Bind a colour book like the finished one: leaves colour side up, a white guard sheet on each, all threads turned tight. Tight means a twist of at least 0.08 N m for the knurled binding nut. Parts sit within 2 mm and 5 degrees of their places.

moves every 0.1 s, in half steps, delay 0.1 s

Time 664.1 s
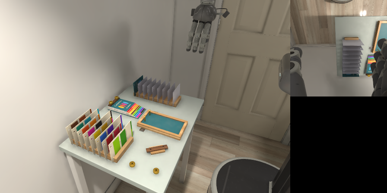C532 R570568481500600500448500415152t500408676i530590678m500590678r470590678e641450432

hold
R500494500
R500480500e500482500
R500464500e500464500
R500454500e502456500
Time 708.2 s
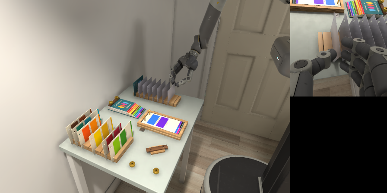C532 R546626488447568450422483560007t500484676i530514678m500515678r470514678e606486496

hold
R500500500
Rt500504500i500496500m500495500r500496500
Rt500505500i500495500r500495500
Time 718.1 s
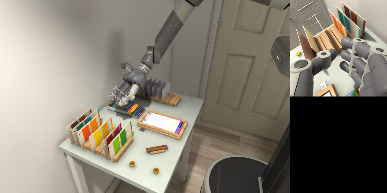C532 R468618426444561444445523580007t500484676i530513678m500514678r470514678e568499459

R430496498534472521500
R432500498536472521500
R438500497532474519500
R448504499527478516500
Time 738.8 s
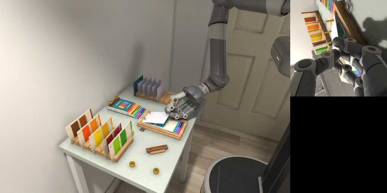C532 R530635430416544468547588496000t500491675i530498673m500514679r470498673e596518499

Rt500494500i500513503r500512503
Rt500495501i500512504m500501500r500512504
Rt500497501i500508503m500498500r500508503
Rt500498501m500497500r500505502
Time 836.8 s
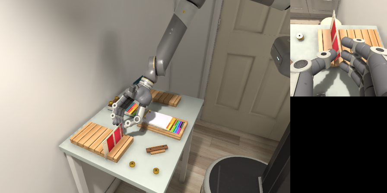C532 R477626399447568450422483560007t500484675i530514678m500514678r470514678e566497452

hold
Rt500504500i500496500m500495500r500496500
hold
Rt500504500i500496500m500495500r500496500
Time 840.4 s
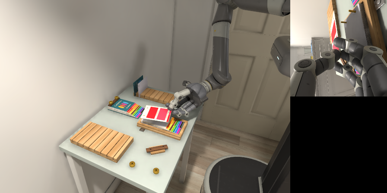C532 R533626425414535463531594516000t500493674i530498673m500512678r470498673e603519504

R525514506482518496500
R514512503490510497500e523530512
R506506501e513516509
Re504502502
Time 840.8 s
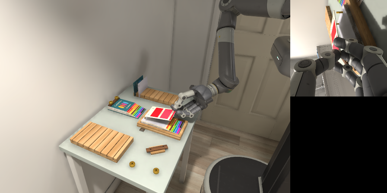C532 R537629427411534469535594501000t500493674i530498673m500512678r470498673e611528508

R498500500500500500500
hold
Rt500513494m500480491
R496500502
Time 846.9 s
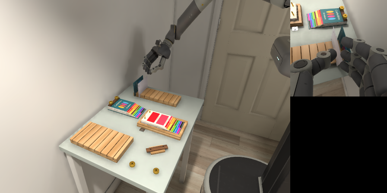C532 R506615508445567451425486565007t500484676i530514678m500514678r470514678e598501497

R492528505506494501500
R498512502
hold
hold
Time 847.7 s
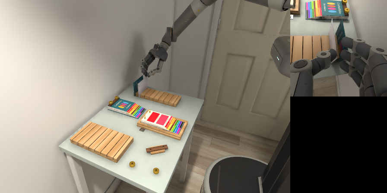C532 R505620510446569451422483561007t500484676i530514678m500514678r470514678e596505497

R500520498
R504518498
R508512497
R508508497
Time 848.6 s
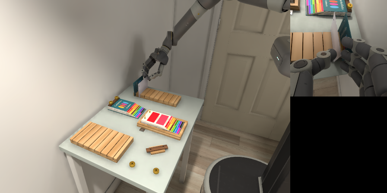C532 R506626509446569451422483561007t500484676i530514678m500514678r470514678e596509498

hold
Rt500504500i500496500m500495500r500495500
Rt500504500i500495500m500495500r500495500
Rt500503499i500499500m500498499r500498499
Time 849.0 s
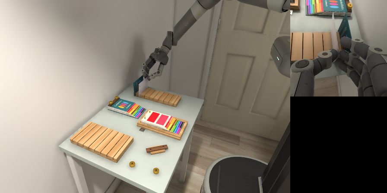C532 R506626509446569451422483561000t500487676i530510678m500510678r470509678e596509498

Rt500510495i500496498m500494497r500495497
R500496500t500517491i500493496m500490495r500492496
R500492500t500519490i500491496m500488495r500492496
R500482500m500487494r500493497
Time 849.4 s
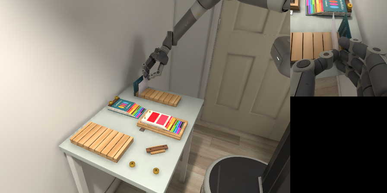C532 R506625509446569451422483561000t500492674i530505675m500510678r470503675e596508498

R500470500t500514493m500484493
R500458500m500483493
R502448498r500499500
R503452492496504498500i500499500
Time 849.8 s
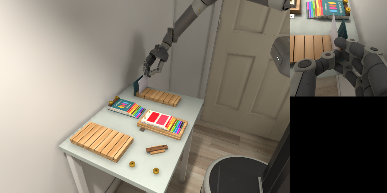C532 R506618509446569451422483561000t500494673i530500674m500511678r470498673e598501497

R508474477488512497500m500482493
R513496461479522494500
R519508448471528491500
R523512442467532489500
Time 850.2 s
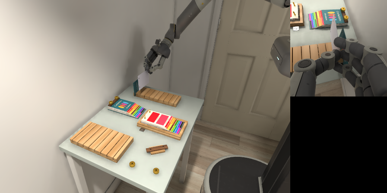C532 R508613503443565450430493571000t500494673i530499674m500511679r470498673e601495497

R525516440465532489500
R525518438463530489500e511500507
R527518439463530487500e511500507
R527516439463528487500
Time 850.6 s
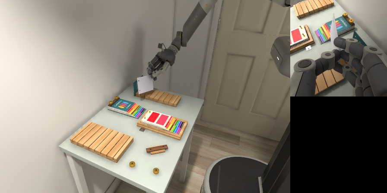C532 R513617489435556449450520584000t500494673i530499674m500511679r470498673e604494498

R527516437463526487500
R527518437463526487500t500513494m500481492
R527516439463528487500
R527514437461526487500
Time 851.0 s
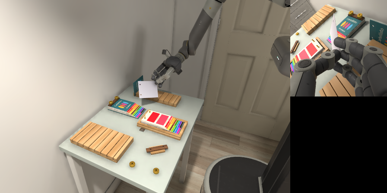C532 R519620475430548448472548583000t500493674i530499674m500511679r470498673e607497501

R527516437461526487500
R525514438461526485500
R525512438463524485500
R527512437463524487500
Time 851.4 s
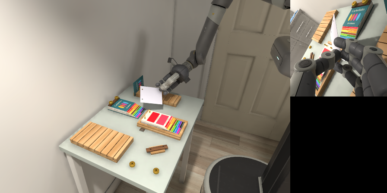C532 R524623461424541450494573568000t500494674i530499674m500511679r470498673e609502504

R527510437461526487500i500499500m500480491r500499500
R524508436463526485500
R524508436463526485500
R522508434463528485500
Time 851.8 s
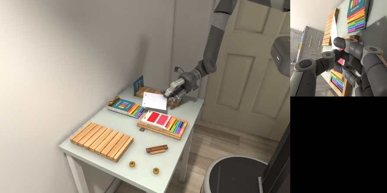C532 R529625447418535455514589543000t500494674i530498674m500511679r470497673e611511507

R522506434465528485500
R521506438467526485500
R515506444471524487500
R510508455477520490500
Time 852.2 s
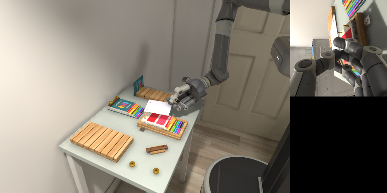C532 R534627434413534463531594513000t500494674i530498674m500511679r470497673e611520508

R509512467485514493500
R506510481492508495500t500513494m500479490
R503506492
hold
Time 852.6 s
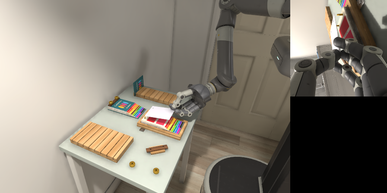C532 R536629428412535468536593501000t500494674i530498674m500511679r470497673e609526508

R500500500500500500500
hold
R494500503e504498504
R487500507502502500500
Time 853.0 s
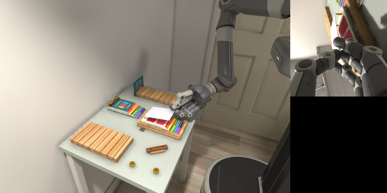C532 R535629428412535468537593500000t500494674i530498674m500511679r470497673e610526508

R483502510502504498500
R483506508
R488508505502502498500
R494512505t500512494i500499500m500478490r500499500
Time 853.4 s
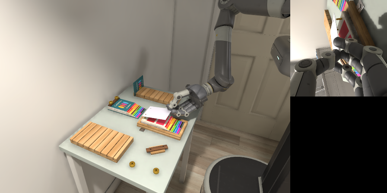C532 R532630430412536471538593501000t500494674i530498674m500511679r470497673e608525507

R498512502
R500512500
R500508500500500498500
R500504500498500496500
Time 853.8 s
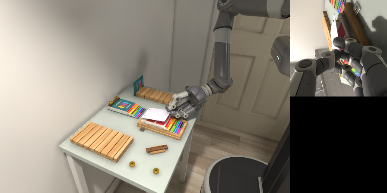C532 R531633430412537471538592501000t500494674i530497674m500511679r470496673e607527506

R498502498497500494500
R498500498497500492500
R498500498497500494500
R498500500498500496500
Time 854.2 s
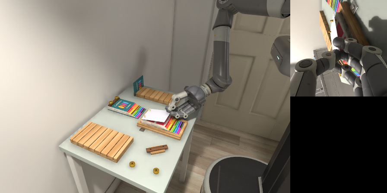C532 R531633430413540470542591499000t500494674i530497674m500509678r470496673e606525506

Rt500511495m500479490
hold
hold
Rt500506497m500488495
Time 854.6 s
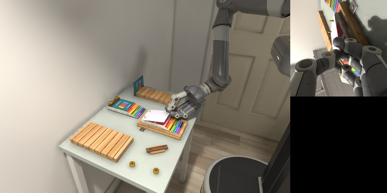C532 R531633430414541470543590498000t500494674i530497674m500511679r470496673e605524505

Rt500501500m500499500
Rt500499500i500502500m500501500r500502500
Rt500497499i500503500m500502499r500503500
Rt500496499i500505500m500504499r500505500
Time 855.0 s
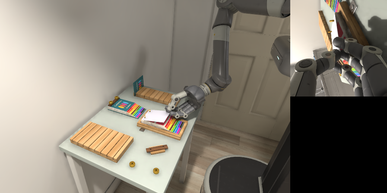C532 R531633430414541470543590498000t500493674i530498674m500512680r470496673e605524505

Rt500493500i500509502m500505499r500510502
Rt500492501i500511503r500512503
Rt500494502i500510504m500502500r500511504
R504500498i500508503m500499500r500508503
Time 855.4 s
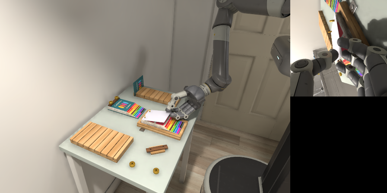C532 R531633430414541470543590498007t500486674i530507676m500516678r470507675e605524505

R511500493m500498500r500505502
R523500490m500498500r500503501
R531498487e515512509
R531494487i500501500
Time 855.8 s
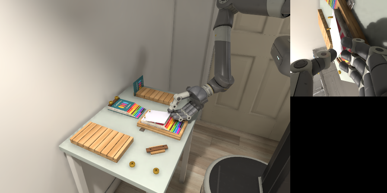C532 R534633428414541470544590498008t500484676i530513678m500515678r470513678e606525506

R525486490
R514480503504496504500
R502482520511488509500
R489488539519480514500
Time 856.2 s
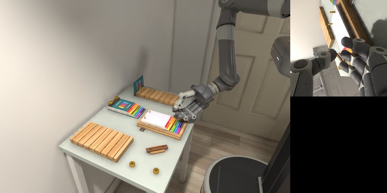C532 R539629428414539468540591504007t500484676i530514678m500515678r470513678e609522507

R479492558528474520500
R474492569534470521500e514456505
R472490575536470519500e512454501
R472488575538470517500
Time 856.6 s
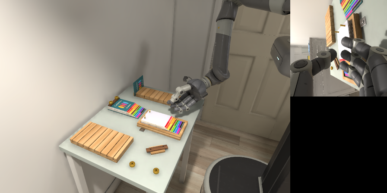C532 R534627442416536459523591533007t500484676i530514678m500515678r470513678e612513508

R470486575540472517500
R469484577538474517500
R469484577538474517500
R467480577539474515500
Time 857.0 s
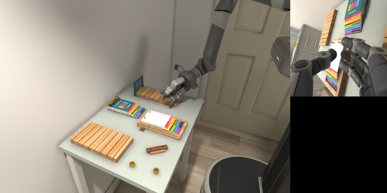C532 R528624457420538453505581559007t500484676i530514678m500515678r470513678e612506506

R465478577539474515500
R465478575539474515500
R465478575539474515500
R463478576539474513500
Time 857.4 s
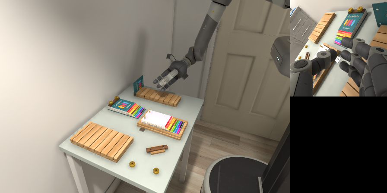C532 R521620474426544450482559579007t500484676i530514678m500515678r470513678e609498503

R462478574541474512500
R462478570539472513500
R462478570539472513500
R462482568539470513500
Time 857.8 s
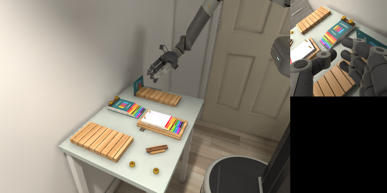C532 R511615492433554450457526586007t500484676i530514678m500515678r470513678e604495499

R462484566537468511500
R461490562537468511500
R461496558537468511500
R464506549533468511500
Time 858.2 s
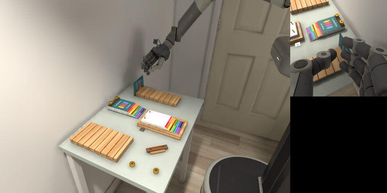C532 R504613505439562450437501578007t500484676i530514678m500515678r470513678e600497497

R469516541529470509500
R476528526521478506500
R485534515512488503500
R495528507506494501500
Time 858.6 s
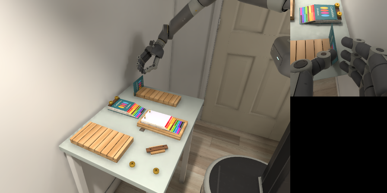C532 R498618513446568450423484561007t500484676i530514678m500515678r470513678e594510496

R498512502
R500502500
hold
hold
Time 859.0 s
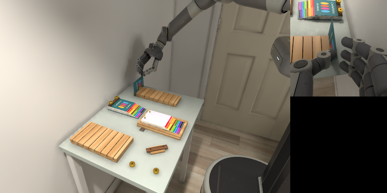C532 R498620513447568450422483560007t500484676i530514678m500515678r470513678e593512496

R500510502
R502518500
R504522498
R504518498
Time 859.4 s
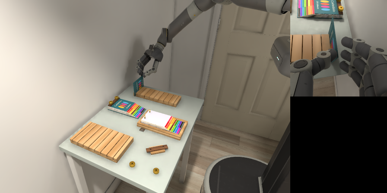C532 R498623513447568450422483560007t500484676i530514678m500515678r470513678e593513496

R506514497
R508512497
hold
hold
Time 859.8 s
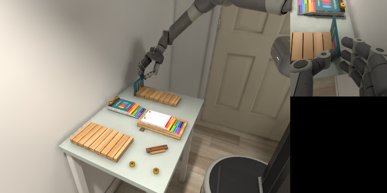C532 R499626513447568450422483561007t500484676i530514678m500515678r470513678e594515497

hold
Rt500503500i500497500m500496500r500497500
Rt500504500i500496500m500495500r500496500
Rt500504500i500496500m500494499r500496500
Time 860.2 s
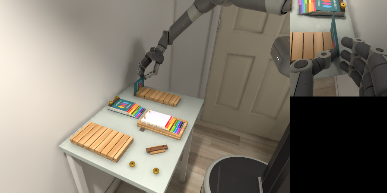C532 R499626513446568451422483561003t500486676i530512678m500512678r470512678e594515497

Rt500504500i500495500m500495499r500496500
Rt500499500i500501500m500499500r500501500
Rt500507497i500498499m500496499r500498499
Rt500514493i500494497m500492496r500494497
R500494498t500520490i500490496m500488495r500490496
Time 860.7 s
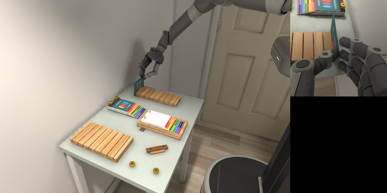C532 R499626513446568451422483561000t500488675i530509677m500510678r470509677e594515497

R500488498m500488494
R500478500m500485494r500494498
R500466502i500497499m500483494
R500452500m500483493
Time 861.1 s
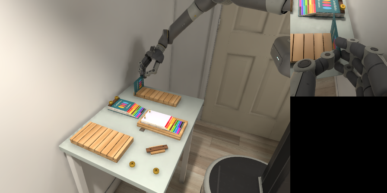C532 R499622512446568451422483561000t500493674i530500674m500512678r470499674e594511496

R502446498t500514493m500482493
R507460485492508497500
R511484469484516495500
R520502454475524494500
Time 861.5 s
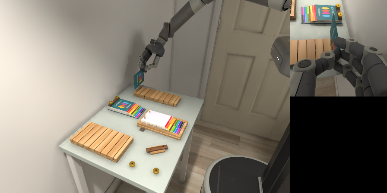C532 R500613510445567450425486565000t500493674i530499673m500512679r470498673e596502496

R527510443469530493500
R529512437465532491500
R528514435465530489500
R531518437463530487500
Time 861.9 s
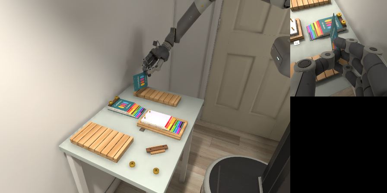C532 R506615498437559449441508581000t500493674i530499673m500512679r470498673e602497498

R530518435463530487500e513498509
R531518437463528487500
R528516435463526487500
R531516437461526487500
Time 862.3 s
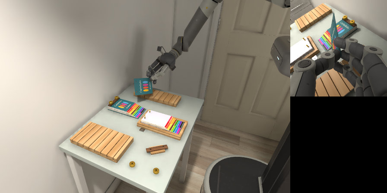C532 R512619483431551448463537585000t500493674i530499673m500512679r470498673e605498500

R533514437461526485500m500481492
R532514435461526485500
R530514435461526485500
R530514435461524485500
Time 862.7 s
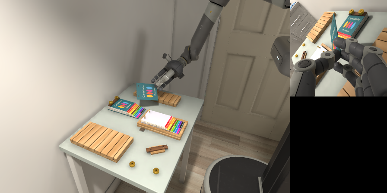C532 R519622469426543449485564575000t500493674i530499673m500512679r470498673e608501504

R530512435463524487500
R528512433463526487500
R528510433463526485500
R530508433463526485500
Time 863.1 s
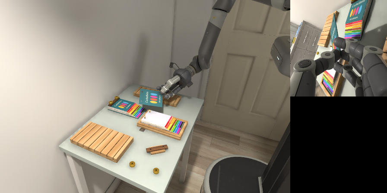C532 R525624454420537453506584554000t500493674i530499673m500512679r470498673e611508507

R530508433463526485500
R528508431463526485500
R526506431465528485500
R525506438469526487500
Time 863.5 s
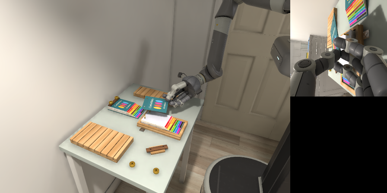C532 R531626440415534460525594525000t500493674i530499673m500512679r470498673e612517509

R521508446473522488500
R514510459479518490500
R507512471487512493500
R505508484494506497500t500513494m500480491
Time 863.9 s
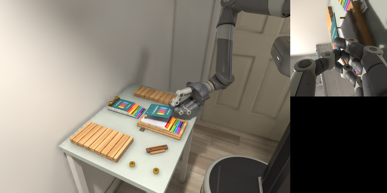C532 R535628429412534468536593502000t500493674i530499673m500512679r470498673e611526508

hold
hold
hold
R492502505502500500500
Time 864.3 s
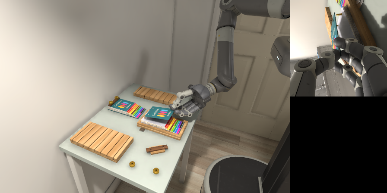C532 R535629428412535469536593500000t500493674i530499673m500512678r470498673e611527508

R485504509
R483506508502502500500e498502500
R486508505
R492510505
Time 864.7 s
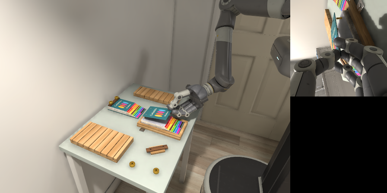C532 R532630429411535470537593501000t500493674i530499673m500512678r470498673e610527508

R496512502
R498512500
R500510500
R500506500498500496500
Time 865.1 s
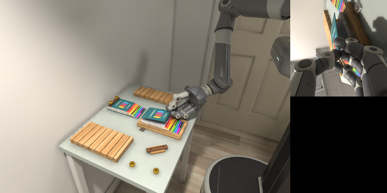C532 R531633430411535470536593501000t500493674i530499673m500512678r470498673e610529508

R500502500497500494500
R498498498497500492500
R498498498497500492500i500499500m500479491r500499500
R498500500
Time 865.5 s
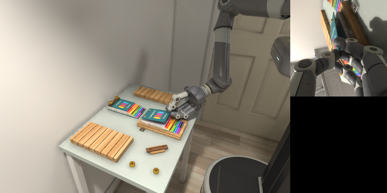C532 R531633430413539469541591499000t500493674i530499673m500512678r470498673e608526507

R500500500498500498500
hold
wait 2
Rt500507497m500489496
Rt500501500m500499500
